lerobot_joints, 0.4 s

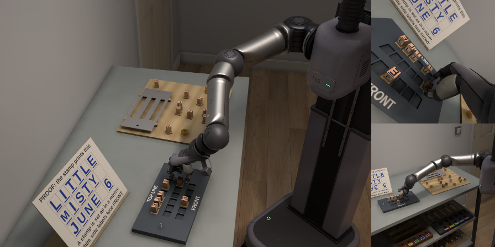R joints 85 14 80 58 -125 -88 107, 635 -95 39, 1 -2 -100, 54 -84 2, 12, tips 12 22 104, 13 56 105, 6 36 60, -8 34 54. Torso joints 792. Base. Camera 1208 611 935, -51 -61 -61, -76 65 0
{"j1.pos": 85.1, "j2.pos": 13.6, "j3.pos": 79.6, "j4.pos": 58.2, "j5.pos": -125.0, "j6.pos": -87.8, "j7.pos": 107.1, "grip.pos": 14, "thumb_x.pos": 12.3, "thumb_y.pos": 21.9, "thumb_z.pos": 104.4, "index_x.pos": 12.5, "index_y.pos": 56.3, "index_z.pos": 105.0, "middle_x.pos": 5.7, "middle_y.pos": 35.9, "middle_z.pos": 59.9, "ring_x.pos": -8.1, "ring_y.pos": 33.9, "ring_z.pos": 54.1, "t1.pos": 791.7, "forward.pos": 0.0, "left.pos": 0.0, "turn_left.pos": 0.0}

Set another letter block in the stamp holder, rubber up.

{"j1.pos": 89.3, "j2.pos": 23.2, "j3.pos": 80.8, "j4.pos": 75.3, "j5.pos": -124.1, "j6.pos": -93.6, "j7.pos": 109.9, "grip.pos": 15, "thumb_x.pos": 12.4, "thumb_y.pos": 22.0, "thumb_z.pos": 104.4, "index_x.pos": 12.5, "index_y.pos": 56.3, "index_z.pos": 104.9, "middle_x.pos": 4.7, "middle_y.pos": 36.9, "middle_z.pos": 62.0, "ring_x.pos": -8.2, "ring_y.pos": 34.0, "ring_z.pos": 54.5, "t1.pos": 787.0, "forward.pos": 0.1, "left.pos": 0.1, "turn_left.pos": 0.0}
